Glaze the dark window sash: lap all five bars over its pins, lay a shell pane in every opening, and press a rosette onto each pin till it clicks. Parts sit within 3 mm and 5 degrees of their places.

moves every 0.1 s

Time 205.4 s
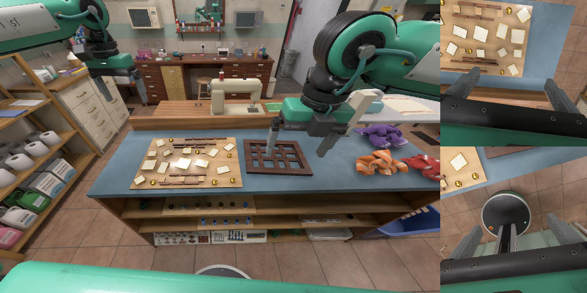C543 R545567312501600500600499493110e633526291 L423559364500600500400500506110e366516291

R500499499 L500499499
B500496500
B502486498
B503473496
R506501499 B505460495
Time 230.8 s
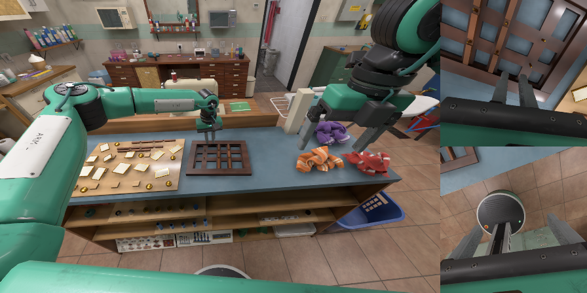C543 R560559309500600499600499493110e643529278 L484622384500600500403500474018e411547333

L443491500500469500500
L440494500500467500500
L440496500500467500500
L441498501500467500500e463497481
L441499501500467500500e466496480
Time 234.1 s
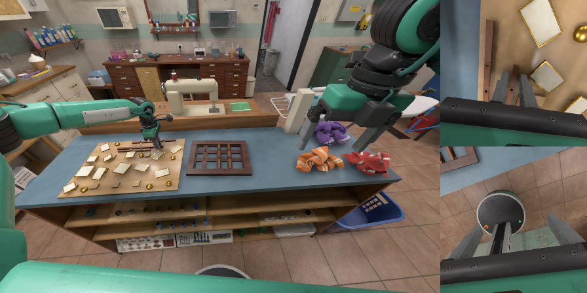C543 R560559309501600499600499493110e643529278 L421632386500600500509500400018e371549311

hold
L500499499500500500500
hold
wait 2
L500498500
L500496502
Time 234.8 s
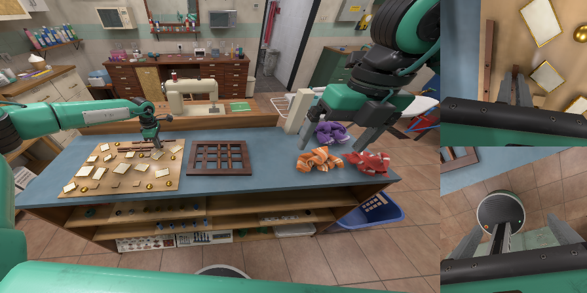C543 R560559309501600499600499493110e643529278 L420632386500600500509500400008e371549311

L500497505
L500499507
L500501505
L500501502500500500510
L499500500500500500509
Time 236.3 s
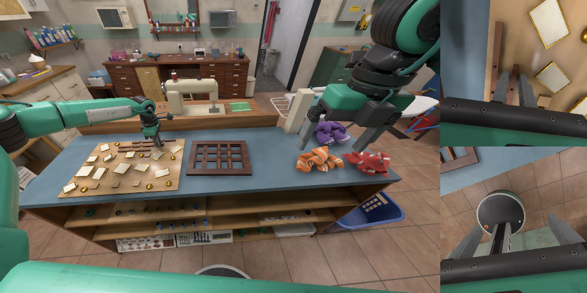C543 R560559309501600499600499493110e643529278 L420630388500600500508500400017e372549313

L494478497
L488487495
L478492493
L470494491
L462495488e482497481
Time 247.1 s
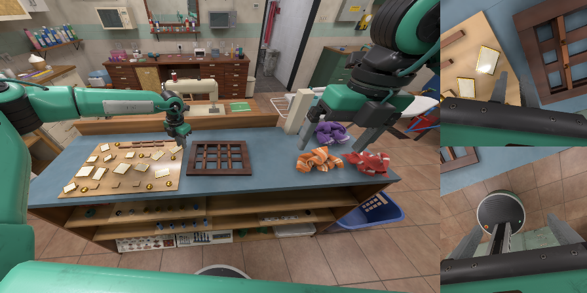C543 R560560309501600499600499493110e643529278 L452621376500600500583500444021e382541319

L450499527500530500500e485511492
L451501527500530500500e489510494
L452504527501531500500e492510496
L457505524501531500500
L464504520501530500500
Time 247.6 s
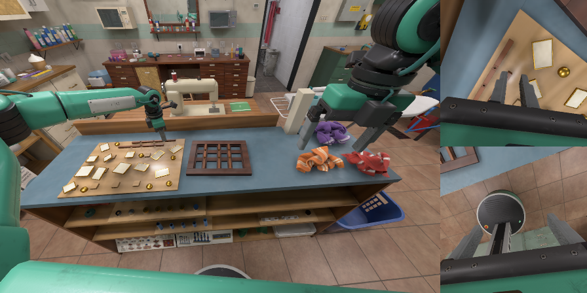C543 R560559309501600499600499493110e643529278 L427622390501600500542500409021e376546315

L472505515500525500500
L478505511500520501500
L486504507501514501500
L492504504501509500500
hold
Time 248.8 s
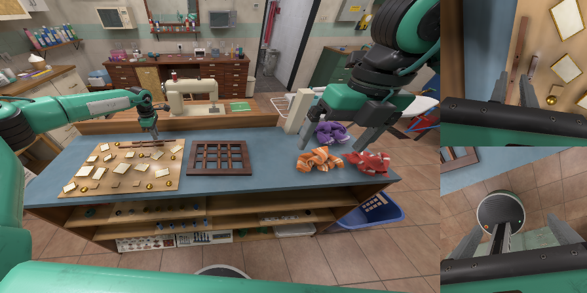C543 R560559309501600499600499493110e643529278 L416625396500600500510500400021e375550315

hold
hold
hold
L500507498
L500515498
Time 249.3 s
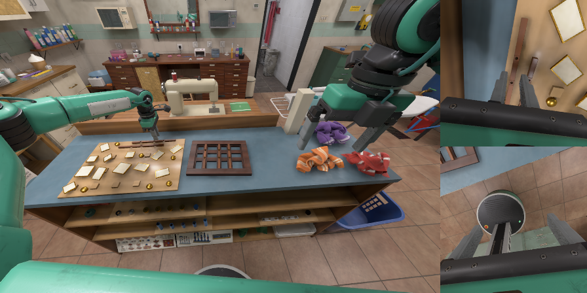C543 R560559309501600499600499493110e643529278 L417627396500600500510500400021e375550315

L500517498
L500513499
L500507499
L500502499
hold
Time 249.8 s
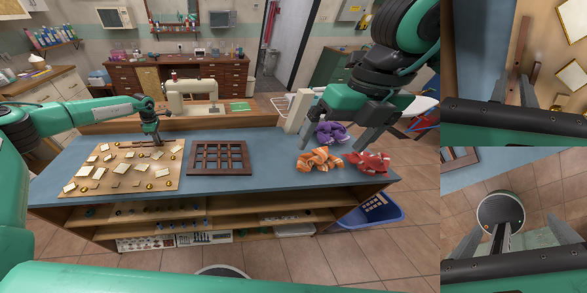C543 R560559309501600499600499493110e643529278 L417632396500600500510500400021e375553316

L500499499500500500479
hold
hold
hold
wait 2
L500487499
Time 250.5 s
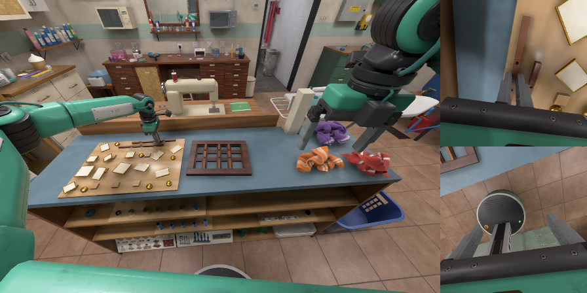C543 R560559309501600499600499493110e643529278 L417632396500600500510500400008e375553316

L501477498
L507477497
L514487494
L523492491e508494506
L531492488500501500500e509492506
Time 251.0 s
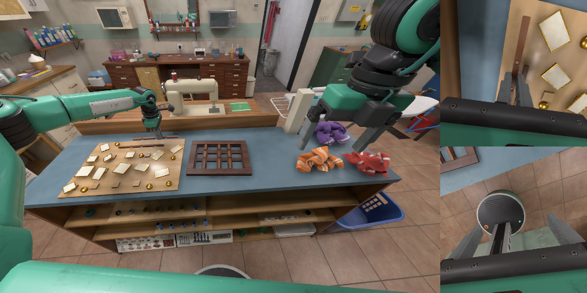C543 R560559309501600499600499493110e643529278 L424624394500600500510500400008e376549315

L540492485e512492508
L547493482500502500500
L551494482
L551495482500501500500
L550497482500501500500
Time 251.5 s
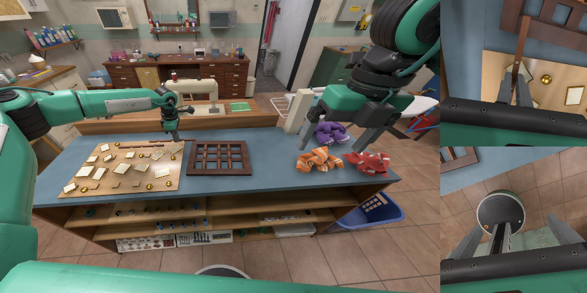C543 R560560309501600499600499493110e643529278 L448621385500600500507500400008e383546320

L549497481500502500500e525495514
L550498481e527495514
L550499482500501499500e529498515
L550501482500501499500e531499515
L549502482500502500500
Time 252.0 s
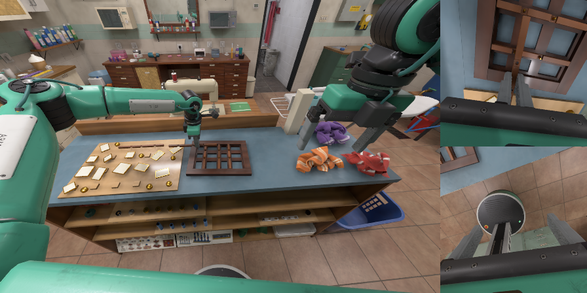C543 R560560309501600499600499493110e643529278 L474621376500600500505500400008e396543327

L549503481
L548504481
L543505483500501499500
L537505486500502499500
L529505489
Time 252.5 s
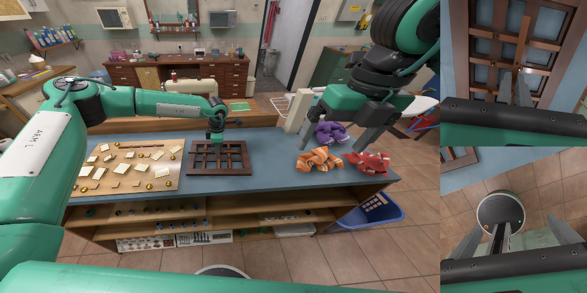C543 R560560309501600499600499493110e643529278 L497624368500600500502500400008e413544333

L521504492
L513503494
L507503496
L503501498
L500500499500501500500
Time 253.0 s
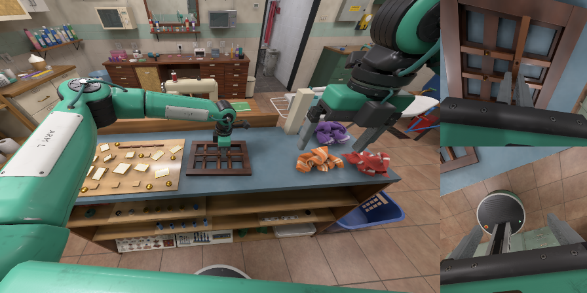C543 R560560309501600499600499493110e643529278 L503626366500600500502500400008e419546335

hold
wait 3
L498499500
L497499500
hold
hold
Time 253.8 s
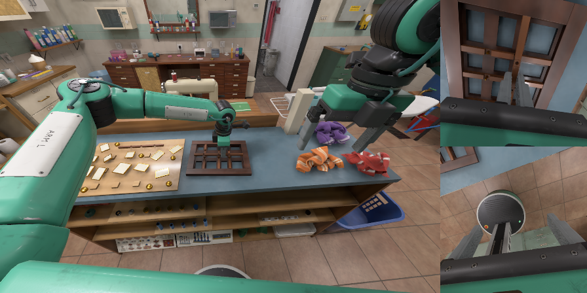C543 R560560309501600499600499493110e643529278 L502626366500600500501500400008e418546335

hold
L499501498
L500502498
L499503498
L499503499
L499505499
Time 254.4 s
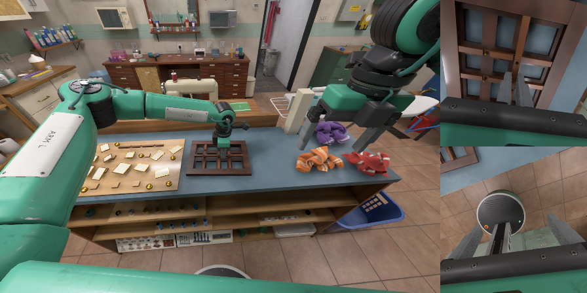C543 R560560309501600499600499493110e643529278 L502628366500600500501500400008e418546335

L499506499e504501501
L499507499e503503501
L500506499e503504501
L500504499
L499501499
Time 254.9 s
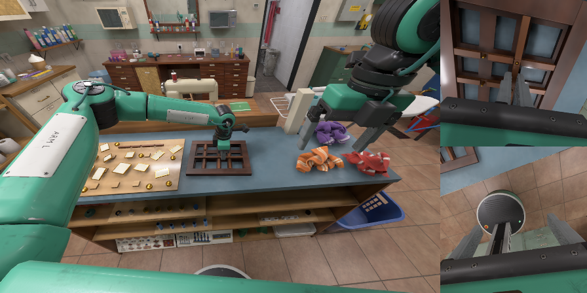C543 R560559309501600499600499493110e643529278 L502631366500600500501500400008e419547335

hold
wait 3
L499502499
L499504499
hold
hold
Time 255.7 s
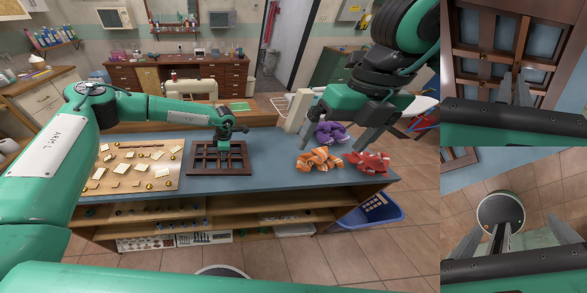C543 R560559309501600499600499493110e643529278 L502632366499600500501500400008e419548335

L499501499
hold
L499501499500500499510
hold
hold
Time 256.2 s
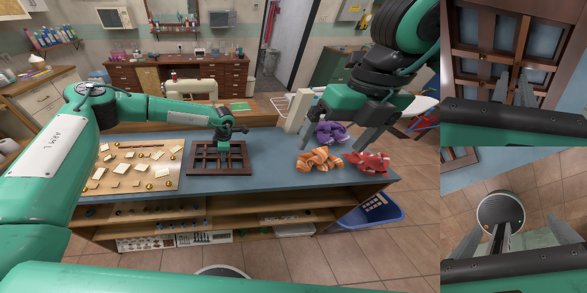C543 R560559309501600499600499493110e643529278 L502632366500600500501500400018e419548335

hold
hold
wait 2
L499487499
L498477499500499500500
L493478500501495500500
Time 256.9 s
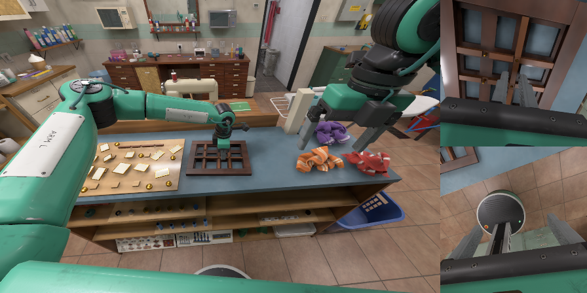C543 R560559309501600499600499493110e643529278 L502627366500600500502500400018e418546334

L486488501500489500503
L475492504500481500500
L466493506500474500500
L457493507500467500500
L451493507500462500500e466491487
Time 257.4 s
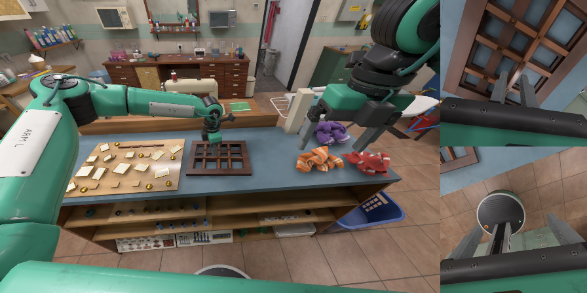C543 R560559309500600499600499493110e643529278 L489623369500600500539500408021e407542331

L448493508500460500500
L448494509500459500500
L449496509499459500500
L449497509499459500500
L448497508500459501500e472496483
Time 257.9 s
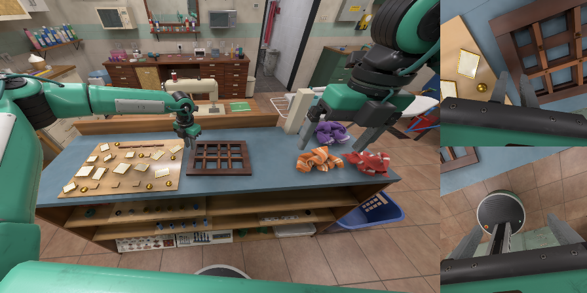C543 R560559309501600499600499493110e643529278 L462621374501600500591499458021e388539322

L448497508500459501500e473496482
L449498508500459500500e476498483
L449499509500459500500
L449500509500459501500
L449500509500460501500
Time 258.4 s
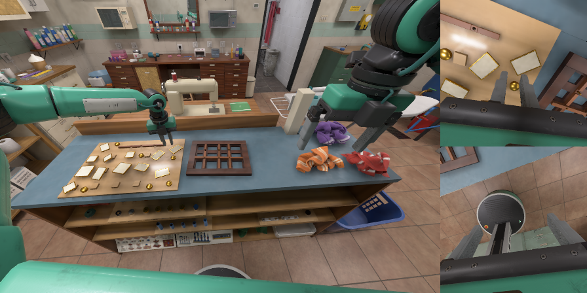C543 R560559309501600499600499493110e643529278 L435620378500600500595500531021e375538312

L449501508500459500500
L449502508500459500500e485502487
L449503508500459501500
L450503509500459501500e487509489
L456504507500459500500e488515492
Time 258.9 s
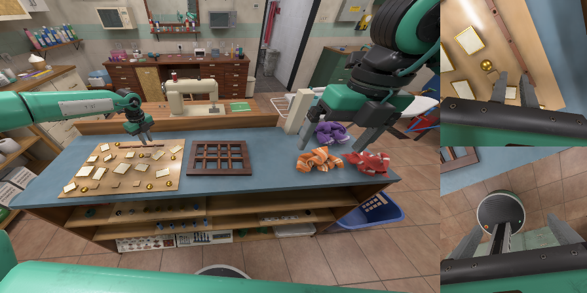C543 R560560309501600499600499493110e643529278 L408622383500600500549500587021e366541304

L462504506500460500500
L471504504500466500500
L478504503500473501500
L486503502500482501500
L492502501500489500500
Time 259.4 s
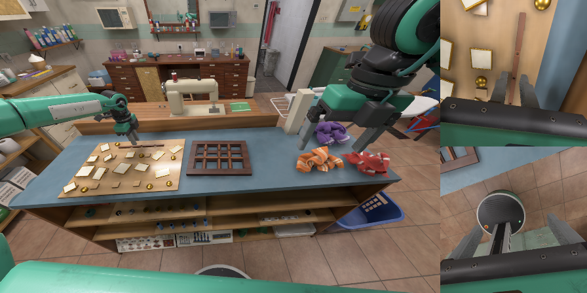C543 R560560309501600499600499493110e643529278 L394625386500600500495500600021e362544302

L497501500500495500500
hold
hold
hold
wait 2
L502498499
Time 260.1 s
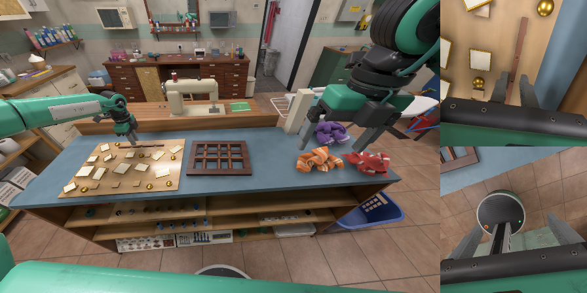C543 R560560309501600499600499493110e643529278 L393625386500600500491500600021e362545302

hold
hold
L501499498
hold
L500500499
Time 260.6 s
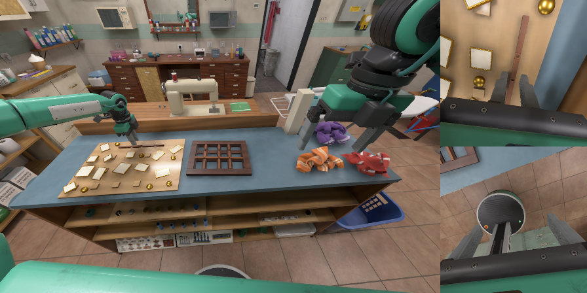C543 R560560309501600499600499493110e643529278 L394625386500600500491500600021e362544302

L499507499
L499515499
L500517499
L501513500
L500507499
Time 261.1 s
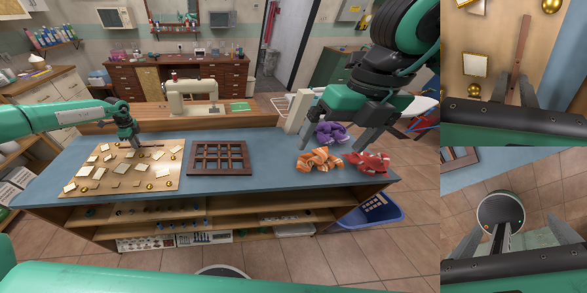C543 R560560309501600499600499493110e643529278 L393632386500600500491500600021e363547303

L500502499
hold
L501499499500500500479
hold
hold
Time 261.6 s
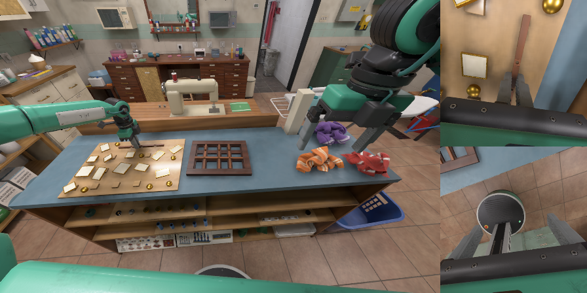C543 R560560309501600499600499493110e643529278 L393632386500600500491500600008e363547303

hold
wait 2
L500487499
L501476499501501500500
L507477498501505500500
L514487497500511500500
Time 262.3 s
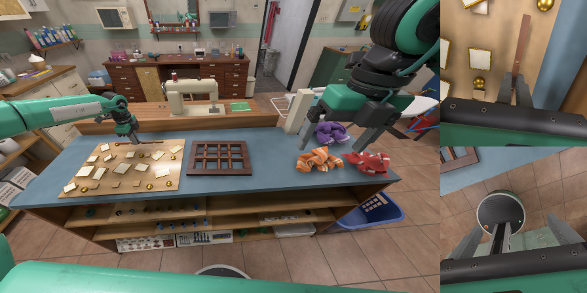C543 R560559309501600499600499493110e643529279 L395625386500600501496499600008e362545302

L523493498500519500500
L532493498500526500500e511495511
L542493496500533500500e515494515
L549493495500538500500e517494516
L552494495500540500500
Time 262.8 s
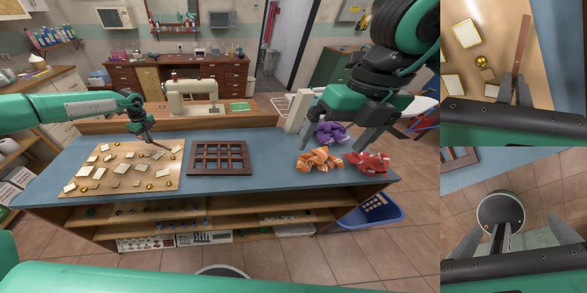C543 R560560309501600499600499493110e643529278 L415622385500600500549500587008e367543307

L552495495500541500500
L551496495500541500500
L551496495500540499500
L551497496500540499500
L551498496500541500500e528499520
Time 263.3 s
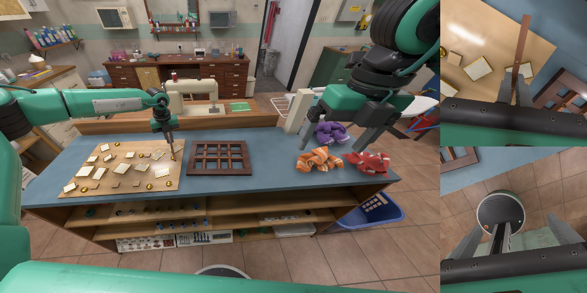C543 R560560309501600499600499493110e643529278 L442621383500600500595500531008e378542316

L551499495501542500500e531499521
L551499495501541499500
L551500495500540499500
L551501496500541500500
L551502496500541500500
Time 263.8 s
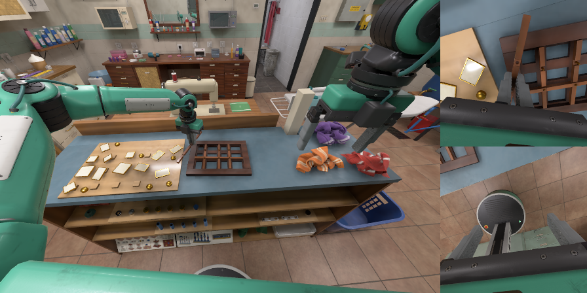C543 R560560309501600499600499493110e643529278 L468622381500600500591500458008e394543326

L551502496500541499500
L550503495500541499500e538506515
L549504495501541499500
L544504496501541500500
L538504497501540500500
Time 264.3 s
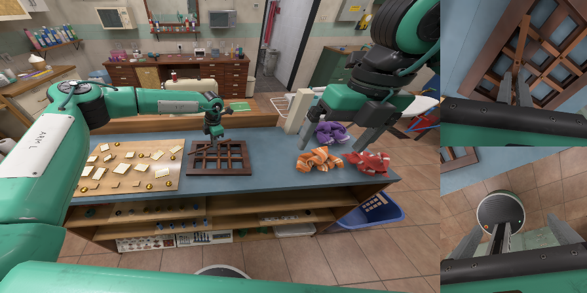C543 R560559309501600499600499493110e643529278 L493624380500600500539500408008e413546334

L529504497500534499500
L521504497500527499500
L513503498500519499500
L508502498500512500500
hold
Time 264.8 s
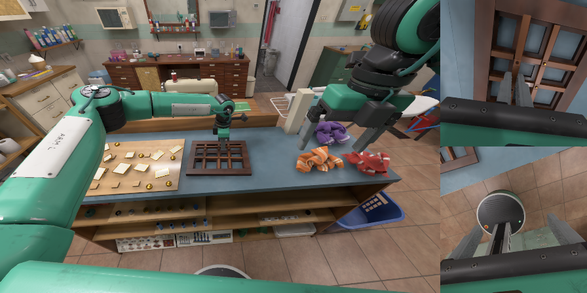C543 R560559309501600499600499493110e643529278 L502626379500600500501500400008e422550336

L500500499
hold
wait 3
L498499499
L497499499
hold
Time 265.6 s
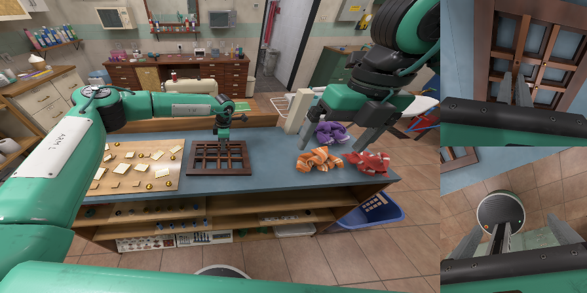C543 R560560309501600499600499493110e643529278 L502626379500600500502500400008e422550336

hold
hold
L499500499
L499502499
L498503499
L499503499
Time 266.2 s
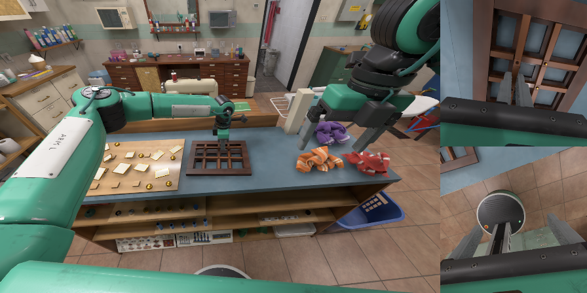C543 R560560309501600499600499493110e643529278 L502627379500600500502500400008e422551336

L499504499
L499506499
L499507499
L499506499
L499504499
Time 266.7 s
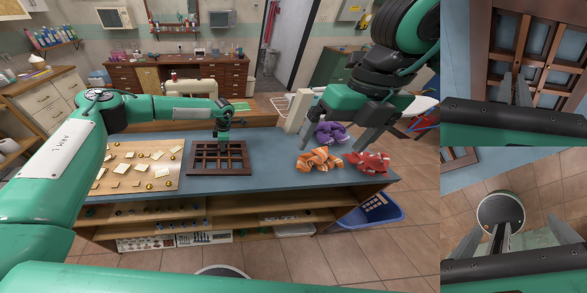C543 R560560309501600499600499493110e643529278 L502630379500600500502500400008e422552336

L499502499
hold
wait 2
L500500499
L500503499
L499504499
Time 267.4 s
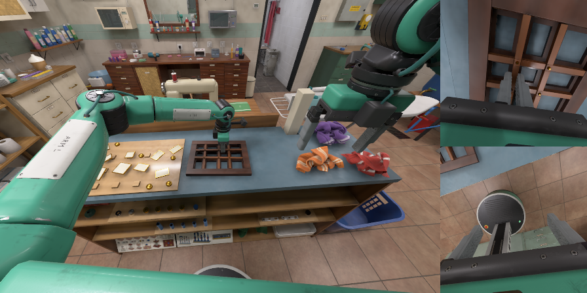C543 R560559309501600499600499493110e643529278 L502631379500600500502500400008e422553336

L499503499
hold
hold
L499500499
L499498499
L499500499
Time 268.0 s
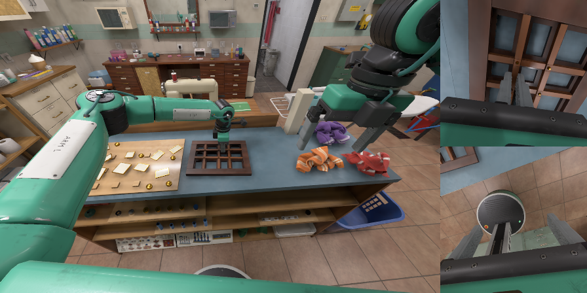C543 R560560309501600499600499493110e643529278 L502631379500600500502500400008e422553336

L499502499
hold
L499503499500501500500
hold
hold
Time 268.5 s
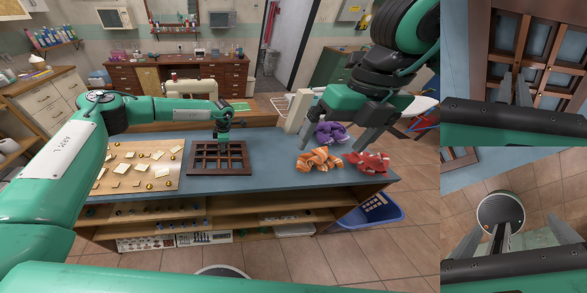C543 R560560309501600499600499493110e643529279 L502631379501600500501500400008e422553336

L499500499
L499498499
hold
L499499499
L499500498
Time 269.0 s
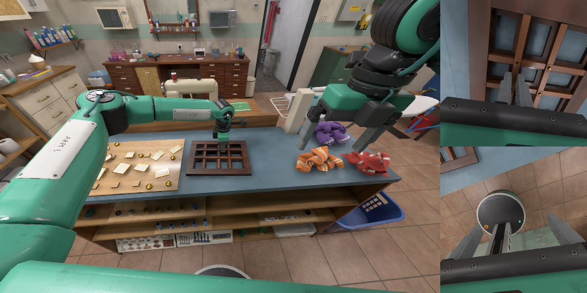C543 R560559309501600499600499493110e643529278 L502631379500600500501500400008e422553336

hold
hold
hold
hold
L498500499
L498501499
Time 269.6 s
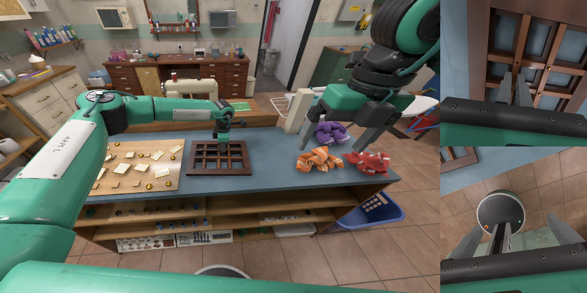C543 R560559309501600499600499493110e643529278 L502631379500600500501500400008e422553336

L499502499
hold
hold
L499500500
L499498500
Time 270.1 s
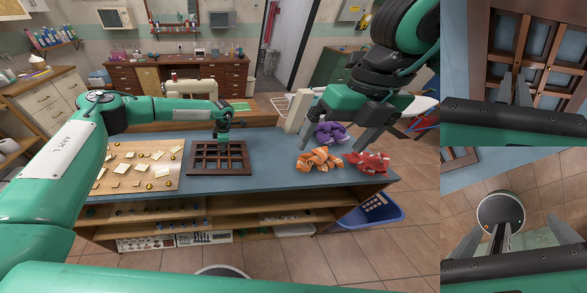C543 R560560309501600499600499493110e643529278 L502631379501600500501500400008e422553336

hold
L499499499
hold
L499500498
L500499499
hold
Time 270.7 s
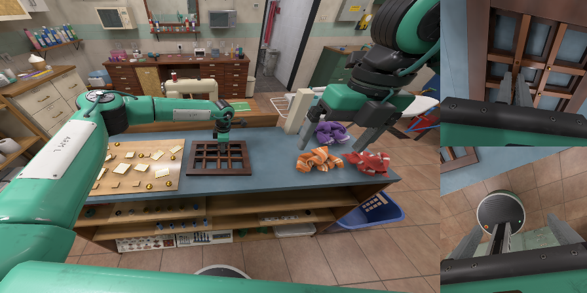C543 R560559309501600499600499493110e643529278 L502632379500600500501500400008e422553336

hold
L498499499
L498500499
L499502499
hold
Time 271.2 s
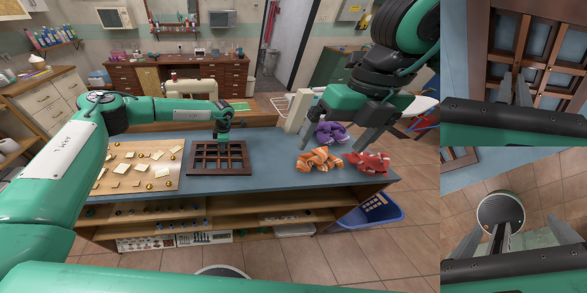C543 R560559309501600499600499493110e643529278 L502632379500600500501500400008e422554336

hold
hold
hold
L499499499500500500510
hold
hold
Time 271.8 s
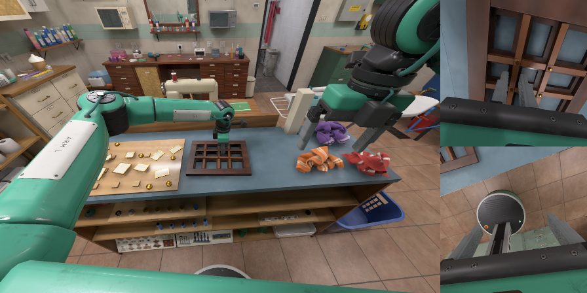C543 R560559309501600499600499493110e643529278 L502632379500600500501500400018e422554336

hold
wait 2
L499488499
L496478497e496487498
L482478486e480484495
L468487473500499500503e463488491
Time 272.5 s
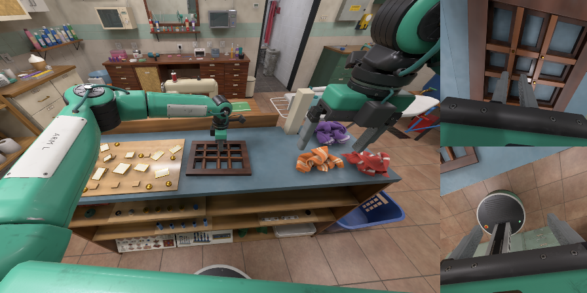C543 R559560309500600499600500493110e642529278 L497626375500600500501500400021e418549335

L461495469e458493489
L465501472e464496489
L479503482500500500500
L492502493
hold
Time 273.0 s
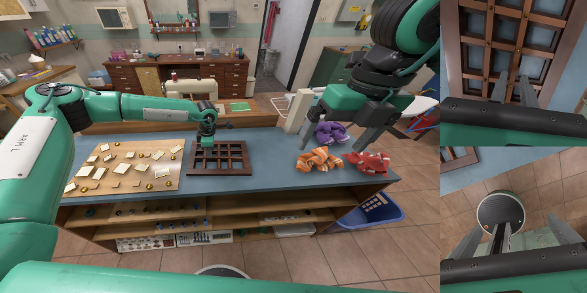C543 R560560309501600499600499493110e643529278 L486626366500600500502500400021e404546331

L500499499
L500500498
L499504499
L499510500
L500512500
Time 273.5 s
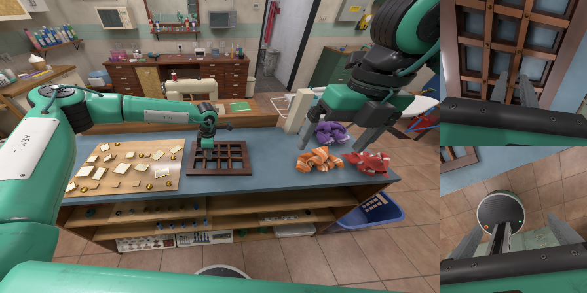C543 R560560309501600499600499493110e643529278 L486629366500600500502500400021e404548331

L500511499
L499506499
L499502499
hold
L500499499500500500479
